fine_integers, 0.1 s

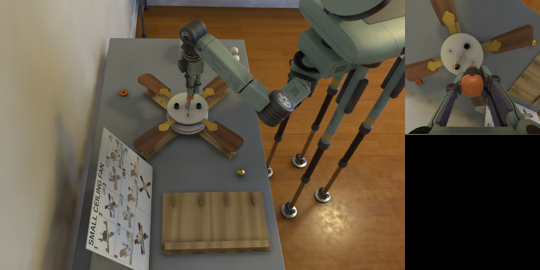R 683 -86 1046, 1 0 -100, -13 99 0, 31. Base. Camera 1072 823 2042, -27 -54 -79, -92 39 5
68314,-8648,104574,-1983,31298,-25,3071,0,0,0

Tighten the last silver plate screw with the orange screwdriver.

68727,-8625,104375,-1985,31316,-25,2547,-3,4,0
